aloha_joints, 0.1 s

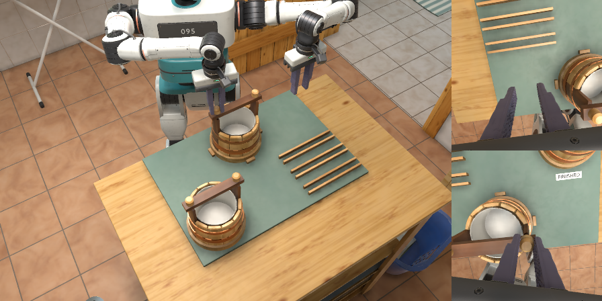R joints 111 -5 -84 70 -72 100 -116, 419 89 262, 0 0 -100, 23 -97 0, 22. L joints 134 76 -105 115 -68 111 69, 341 370 265, 0 0 -100, 48 -88 0, 36. Torso joints 384. Base. Camera 1321 109 1282, -58 0 -81, 4 100 -2
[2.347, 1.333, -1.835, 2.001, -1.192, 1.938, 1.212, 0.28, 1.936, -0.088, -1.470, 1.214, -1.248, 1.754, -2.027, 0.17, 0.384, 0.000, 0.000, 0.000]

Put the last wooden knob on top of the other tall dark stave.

[2.347, 1.333, -1.835, 2.002, -1.191, 1.938, 1.212, 0.28, 1.936, -0.082, -1.469, 1.229, -1.246, 1.754, -2.019, 0.00, 0.384, 0.000, 0.000, 0.000]
